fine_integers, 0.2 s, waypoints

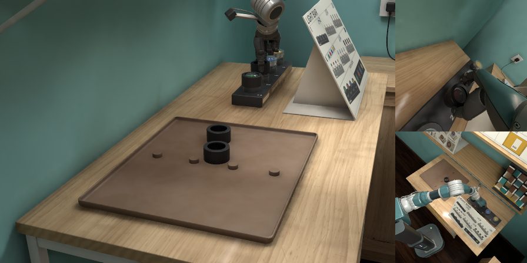R -94 -704 85, -1 0 -100, -85 -52 1, 51, tips 15 13 124, 24 79 126, 6 78 125, -10 43 56, -22 41 51. Base. Camera 1167 64 494, -71 -58 -39, -62 78 -3
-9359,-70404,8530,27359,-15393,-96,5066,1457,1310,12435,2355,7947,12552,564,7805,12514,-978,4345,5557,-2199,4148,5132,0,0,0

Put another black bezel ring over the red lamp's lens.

-9279,-70348,8081,27264,-15567,-84,3573,1636,3620,12034,2281,6728,12418,632,6702,12295,-987,4370,5535,-2132,4063,5202,-3,-1,-4
